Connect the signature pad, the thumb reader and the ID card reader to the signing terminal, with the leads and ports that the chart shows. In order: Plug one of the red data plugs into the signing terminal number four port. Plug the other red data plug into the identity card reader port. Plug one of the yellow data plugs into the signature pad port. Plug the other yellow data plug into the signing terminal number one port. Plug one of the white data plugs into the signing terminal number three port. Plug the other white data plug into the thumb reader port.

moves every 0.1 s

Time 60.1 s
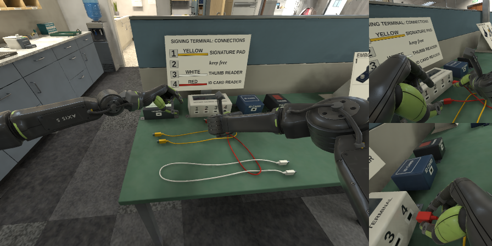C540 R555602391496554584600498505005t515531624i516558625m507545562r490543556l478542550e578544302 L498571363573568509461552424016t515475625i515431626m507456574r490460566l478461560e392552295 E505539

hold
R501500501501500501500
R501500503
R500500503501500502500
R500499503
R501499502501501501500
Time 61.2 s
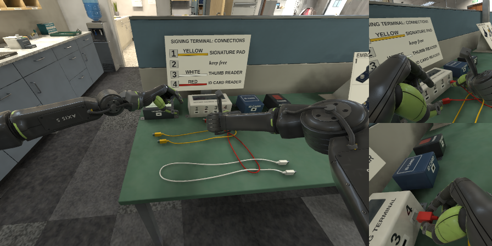C539 R555603394496553585600503503005t514532624i516558625m507545562r490543556l478542550e576546303 L498571363573568509461552424016t515475625i515431626m507456574r490460566l478461560e392552295 E505539

hold
hold
hold
R499499503500503501500t505519494i504481493m500500501l500500501
R499498504500506502500t506525490i505475489
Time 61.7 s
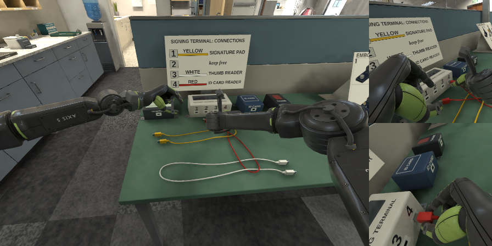C539 R555603395497553585600504501005t514532624i517558626m507545563r490543556l478542551e575547304 L498571363573568509461552424016t515475625i515431626m507456574r490460566l478461560e392552296 E505539

R498498504500507502500
R498497505501507503500t504524491i503472487
R498498505501505502500
R499498506500503501500
R499498507
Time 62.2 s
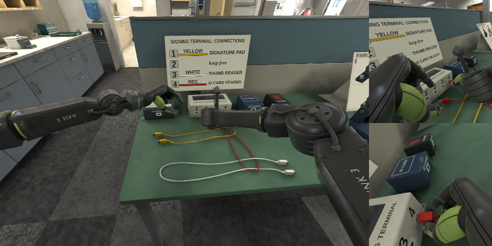C539 R555603396504554584599507490003t511534623i516558626m507545563r490543556l478542551e570549305 L498571363573568509461552424016t515475625i515431626m507456574r490460566l478461560e392552296 E505539

R499498508
hold
hold
R500499507501501501500t508524491i505470486m500500499l501500500
R500499509501502503500
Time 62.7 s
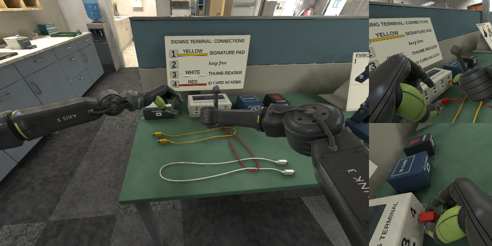C539 R554602397505554584599508489002t509534623i516559626m507545563r490543556l478542551e569550306 L498571363573568509461552424016t515475625i515431626m507456574r490460566l478461560e392552296 E505539

R499499510501501503500t508525491
R499499510500501503500
Ri505469486
hold
hold
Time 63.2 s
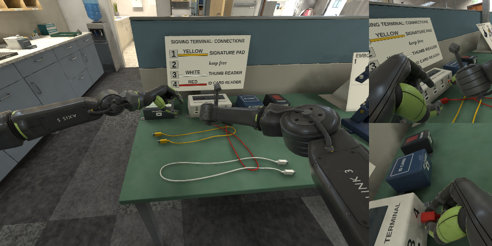C539 R554602399505554584598512486002t507535622i516559626m507545562r490543556l478542551e568550306 L498571363573568509461552424016t515475625i515431626m507456574r490460566l478461560e393552296 E505539

Rt510525491i506468485
R499500506501500500500
R499500506501503503500
R499500506500506507500
R499500506500507508500
R499501506500507507500
